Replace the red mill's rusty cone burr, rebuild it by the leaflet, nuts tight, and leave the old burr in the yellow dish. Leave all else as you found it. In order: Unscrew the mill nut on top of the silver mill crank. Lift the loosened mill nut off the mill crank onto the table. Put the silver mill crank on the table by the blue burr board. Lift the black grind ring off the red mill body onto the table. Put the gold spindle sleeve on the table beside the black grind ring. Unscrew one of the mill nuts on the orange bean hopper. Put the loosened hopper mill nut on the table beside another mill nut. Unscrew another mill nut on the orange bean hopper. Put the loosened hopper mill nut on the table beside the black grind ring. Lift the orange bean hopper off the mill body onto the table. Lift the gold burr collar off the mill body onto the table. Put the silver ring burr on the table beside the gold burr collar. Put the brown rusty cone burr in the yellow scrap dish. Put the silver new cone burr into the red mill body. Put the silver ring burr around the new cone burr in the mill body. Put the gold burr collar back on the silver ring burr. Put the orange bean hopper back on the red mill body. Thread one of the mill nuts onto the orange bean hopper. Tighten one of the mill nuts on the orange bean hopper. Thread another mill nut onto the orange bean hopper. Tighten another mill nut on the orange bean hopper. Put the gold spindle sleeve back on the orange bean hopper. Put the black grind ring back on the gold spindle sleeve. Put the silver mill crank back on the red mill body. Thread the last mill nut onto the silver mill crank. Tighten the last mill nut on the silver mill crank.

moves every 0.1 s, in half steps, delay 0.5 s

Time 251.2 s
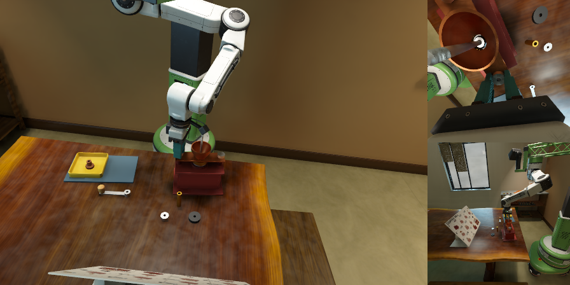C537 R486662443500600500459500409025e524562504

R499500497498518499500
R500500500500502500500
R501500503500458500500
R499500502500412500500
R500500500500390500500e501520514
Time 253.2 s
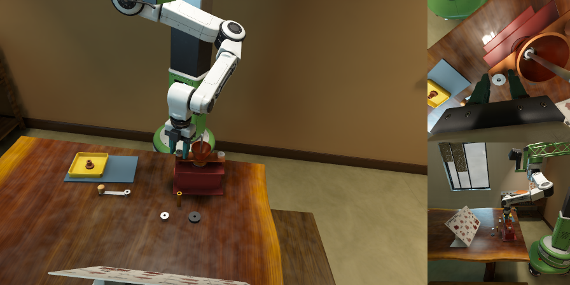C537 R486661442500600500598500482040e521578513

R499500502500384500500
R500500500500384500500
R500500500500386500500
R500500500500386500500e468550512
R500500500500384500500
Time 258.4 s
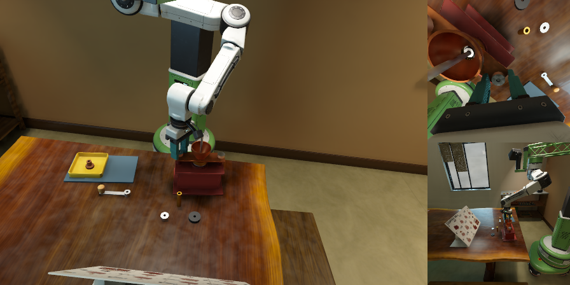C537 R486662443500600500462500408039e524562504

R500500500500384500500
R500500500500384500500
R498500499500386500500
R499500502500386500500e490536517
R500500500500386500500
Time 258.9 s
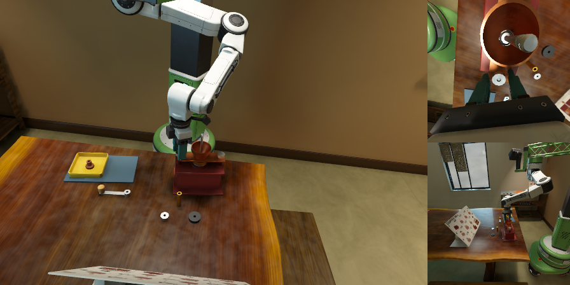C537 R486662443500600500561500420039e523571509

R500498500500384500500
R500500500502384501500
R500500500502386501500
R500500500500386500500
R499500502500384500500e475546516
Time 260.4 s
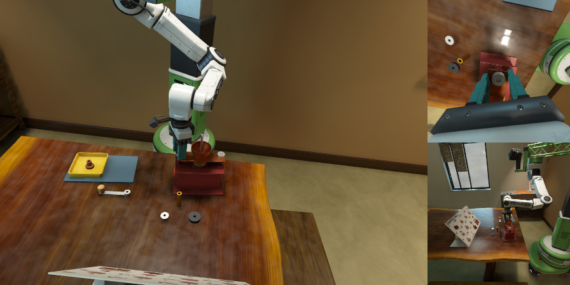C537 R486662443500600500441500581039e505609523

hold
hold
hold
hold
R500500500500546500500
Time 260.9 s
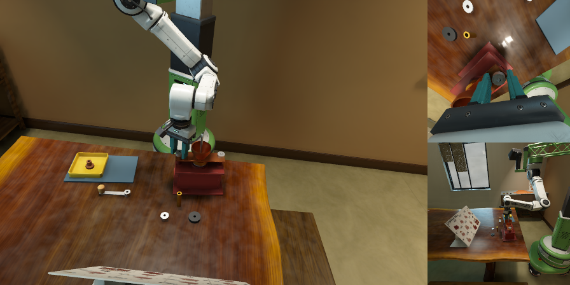C537 R486662442500600500411500545027e501614523

R500500500500592500500e539454497
R500500500500612500500
R500500500500614500500e543442493
R500500500500614500500
R500500500500614500500
R500500500500614500500e534444485
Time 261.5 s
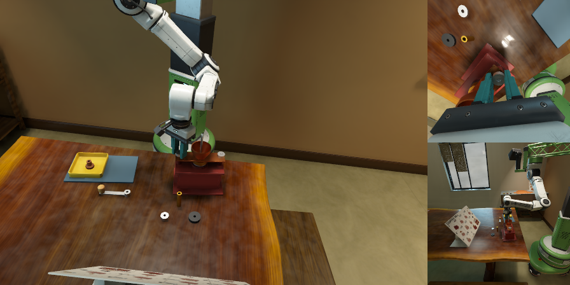C537 R486662442500600500430500571026e504609523

R500500500500614500500
R500500500500612500500
R500500500500614500500e524448479
R501500498500614500500
R501500498500614500500
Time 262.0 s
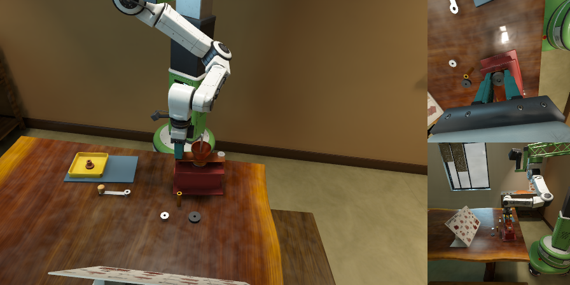C537 R486662443500600500525500597025e514595520

R501500498500614500500
R499500497498614499500e514454476
R499500497498614499500
R499500497500614500500
R498500499500614500500
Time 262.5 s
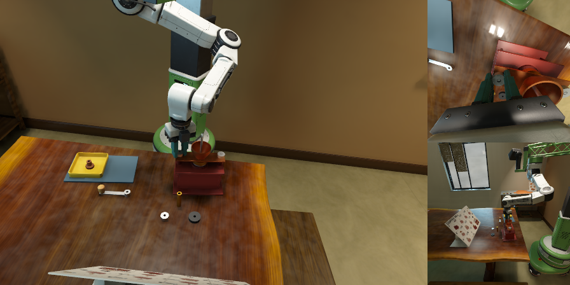C537 R486662443500600500596500529025e520582515

R498500499500614500500
R498500499500614500500e505464475
R498500499500614500500
R498500499500614500500
R498500499500614500500
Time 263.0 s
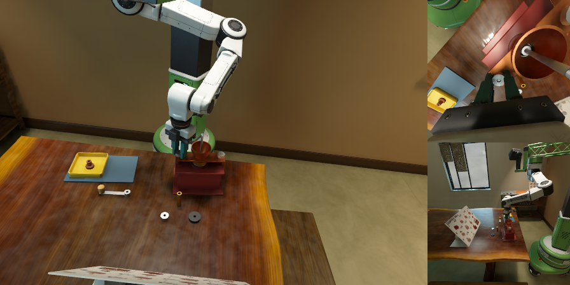C537 R486662443500600500574500433025e523571509

R497500501500614500500e501466478
R497500501500614500500
R497500501500614500500
R497500501500608500515
R497500501500578500500
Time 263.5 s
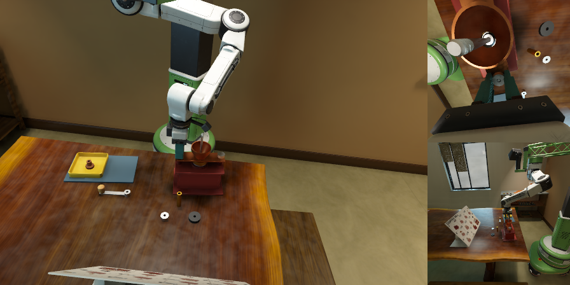C537 R486662443500600500481500402025e524563504

R497500501500544500500
R497500501500520500500
R497500501500502500500
R500498500500458500500
R502498501500412500500e501518514
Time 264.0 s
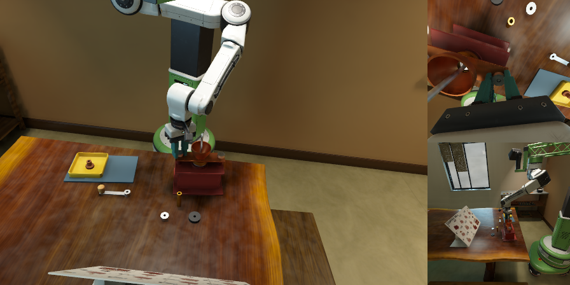C537 R486662442500600500410500457025e523556499

R502500501500390500500
R500500500500386500500e502522520
R499500502500384500500
R500500500500384500500
R500500500500384500500
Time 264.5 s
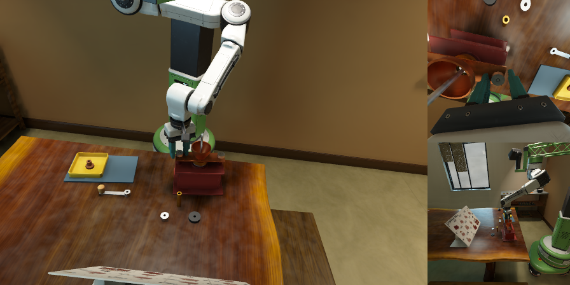C537 R486662442500600500421500438040e524558500

R500500500500386500500e498528520
R500500500500386500500
R500498500500384500500
R499500502500384500500
R500500500500386500500
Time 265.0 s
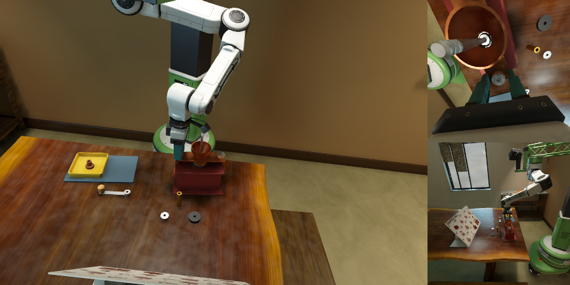C537 R486662442500600500514500401040e524565505

R500500500500386500500e492536518
R500500500500384500500
R500500500500384500500
R499500502500386500500
R499500502500386500500e483542518
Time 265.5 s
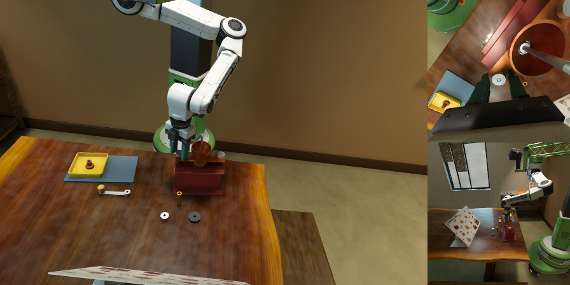C537 R486662442500600500592500461040e522575511

R500498500500386500500
R500500500500384500500
R500500500500384500500
R500500500500386500500e473550515
R500500500500386500500
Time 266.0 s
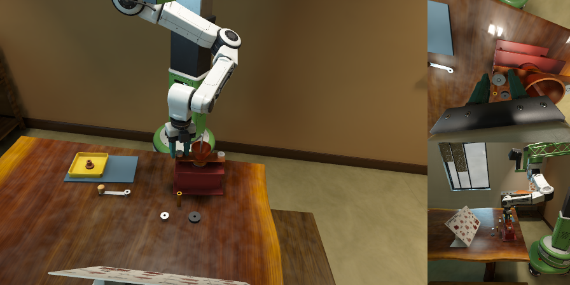C537 R486662443500600500580500560040e518586517

R500500500500386500500
R500500500500384500500e464552511
R500500500500384500500
R499500502500392500479
R497500501500426500500
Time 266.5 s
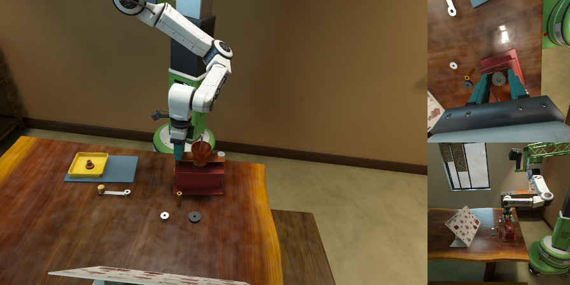C537 R486662443500600500489500599040e512599521

R500498500500464500500e488514500
R500498500501488498500
hold
hold
hold
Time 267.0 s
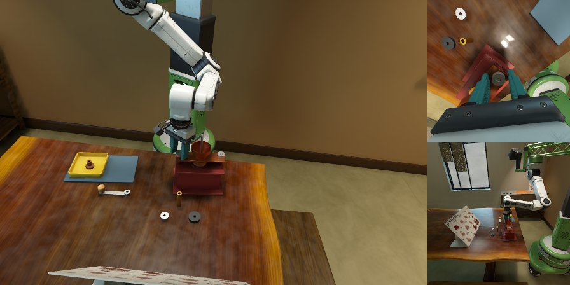C537 R486662443500600500413500550040e501613524

R500500500499500502493
R500500500499500502504
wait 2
R498500499500544500500
R498500499500586500500e537458496
R498500499500604500500
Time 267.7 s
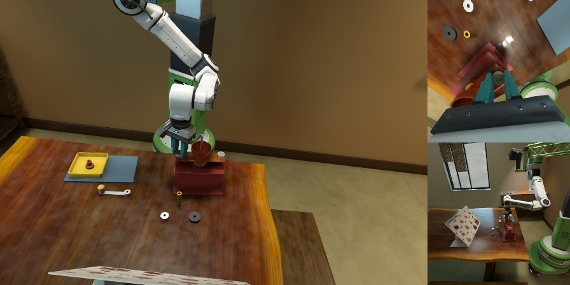C537 R486662443500600500411500545025e501613523

R500500500500606500500
R498500499500606500500e536446489
R498500499500606500500
R498500499500606500500
R498500499500606500500e528450484
R498500499500606500500
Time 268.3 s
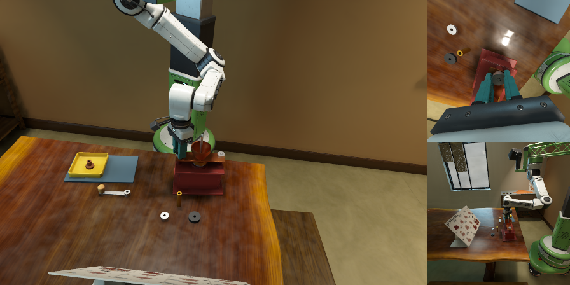C537 R486662443500600500459500591025e509604522

R497500501500606500500
R497500501500606500500
R499500502500606500500e519452479
R499500502500606500500
R499500502500606500500
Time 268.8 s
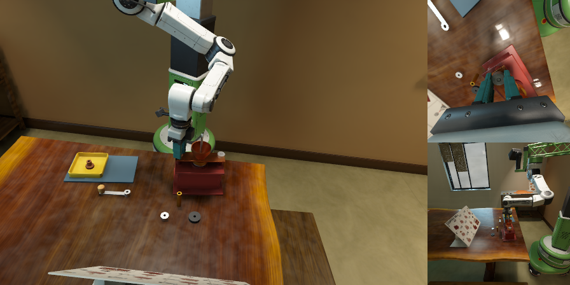C537 R486662443500600500551500586025e517590518

R497500501500606500500
R497500501500606500500
R500500500500606500500e508462477
R500500500500606500500
R500500500500606500500
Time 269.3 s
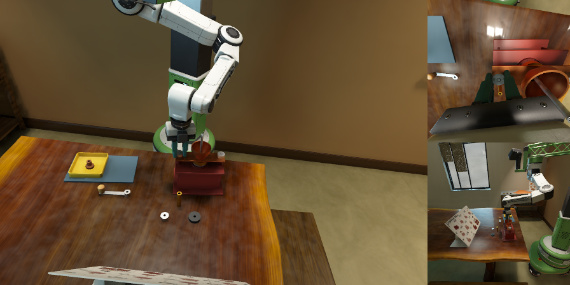C537 R486662442500600500600500508025e521579513

R500500500500606500500
R500500500500606500500e504466477
R500500500498606499500
R500500500498606499500
R500500500498602499500
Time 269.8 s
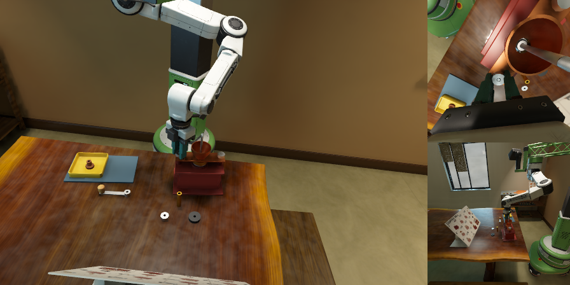C537 R486662443500600500564500423025e523570508

R500500500500590500500
R500500500500576500500e500478484
R500500500500568500490
R498500499500562500490
R498500499500540500490
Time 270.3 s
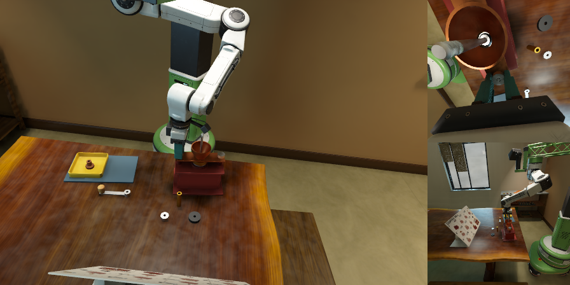C537 R486662443500600500476500403025e524562503

hold
hold
hold
hold
hold
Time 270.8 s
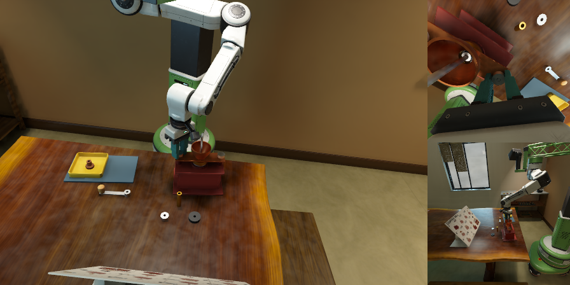C537 R486662443500600500429500430026e524558500

R500500500500524500500
R500500500500546500500
R501500498500556500500
R498500499500552500500
R498500499500536500500
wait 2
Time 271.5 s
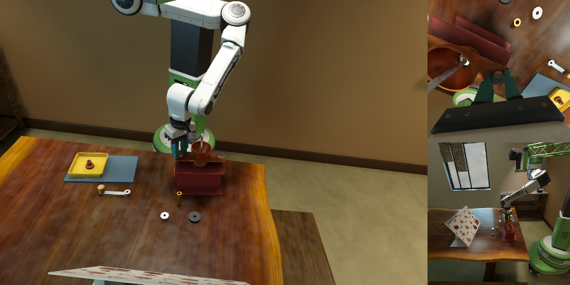C537 R486662443500600500418500443025e523557499

hold
R498500499499502502516
Re499496497
hold
R500500500500502500500
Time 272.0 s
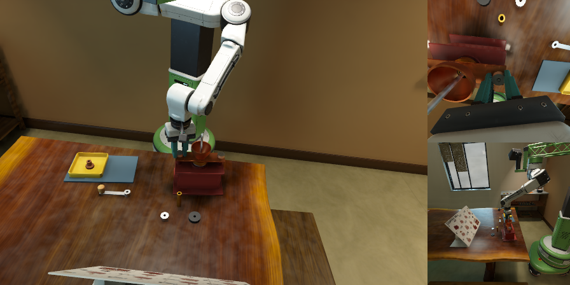C537 R486662443500600500407501464026e523556498

hold
hold
hold
hold
R500474500
R501452498500494500497
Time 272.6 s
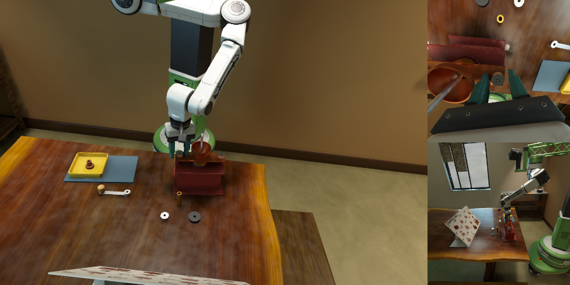C537 R486662442500600500406500465042e523555498

R503452486500462500500
R502468471500428500500
R506486462500404500500e497508485
R505500459500392500497e496518479
R505506459500386500500e496522479
R504508461500384500500e494524478
R506508462500384500500
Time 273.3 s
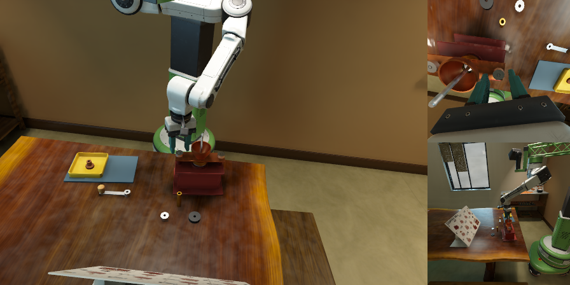C537 R486655441500600500414500449041e524551499

R506508462500384500497
R506512462500384500500e491528476
R506514462501384498500e490524473
R505516464501384498500e491524476
R503520467498386499500e490528481
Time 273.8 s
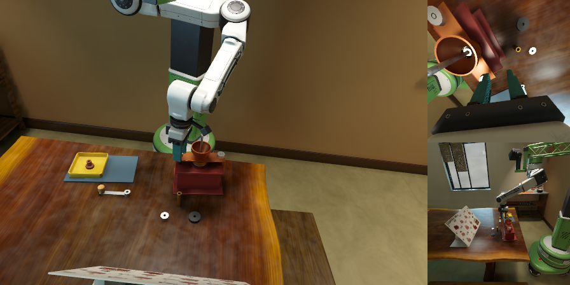C537 R487655430500600500496500400036e522557493

R505526471498386499500e489530482
R503530474500384500500
R503534479500384500500
R503536483500384500500e487538490
R501540489500386500500e488536493
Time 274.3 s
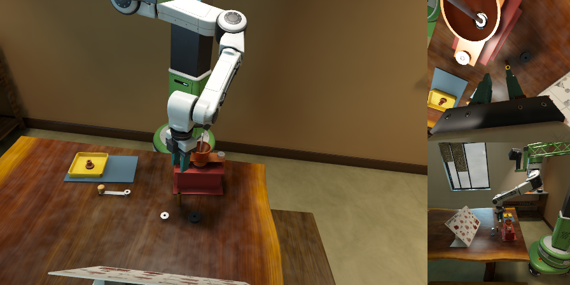C537 R489658420500600500585500447033e519564487

R500542491500392500500e487540495
R502540497498424499500e489534499
R500534500498460499500
R500520500500486500500
R500506500500496500500
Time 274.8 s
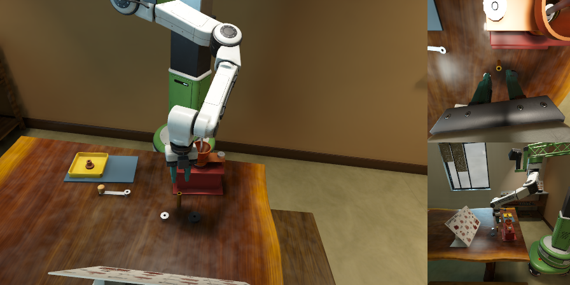C537 R489667414500600500589500546033e516574484

hold
hold
hold
R500516500
R500534500
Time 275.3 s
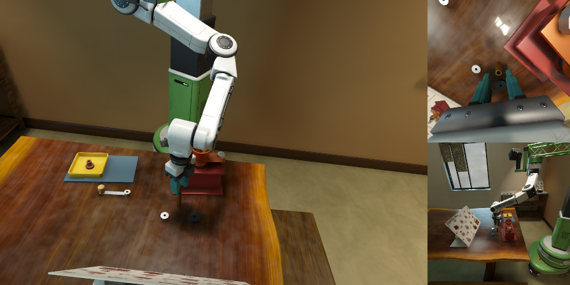C537 R490675414500600500558500582033e514580483

R499542502
R500536500500500500479
R500526500
R500514500
R499506502
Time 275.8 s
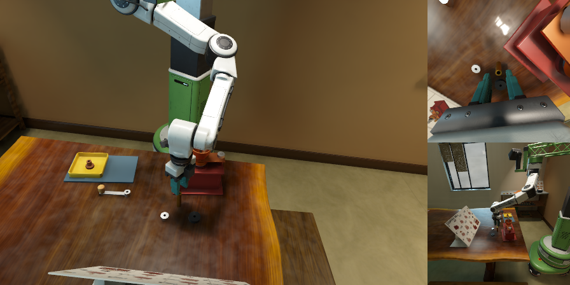C537 R490678414500600500557500582033e513582483

hold
hold
hold
hold
R499478502500502500500
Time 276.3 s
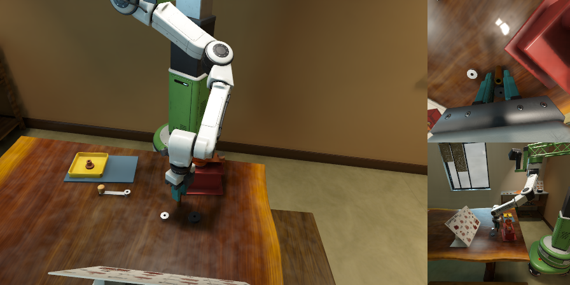C537 R490685414500600500558500582015e511586483

R501450503500504500500e516466504
R504420505500514500500e526444510
R507404511500524500500e530434520
R509396521500532500500e530434529
R514396529500534500500e529430535
R517400535502536501500e526432543
R521402544502536501500e524432551
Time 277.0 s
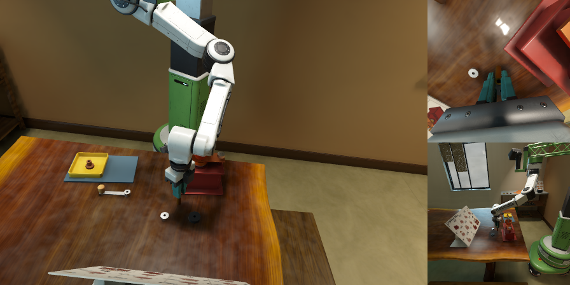C537 R490678414500600500559500580015e514580484

R524406551500536500500e520434558
R527412557500536500500e518436565
R529414558502536501500e514440568
R528416560502536501500e508440571
R527416557500534500500
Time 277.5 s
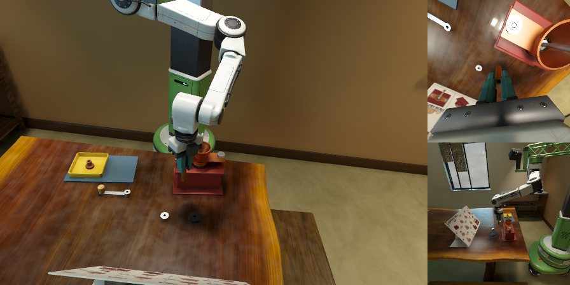C537 R493652421500600500580500559015e522561494

R527430554500530500500
R520450541500520500500
R514476531502510501500
R508504518503506499500
R505518507
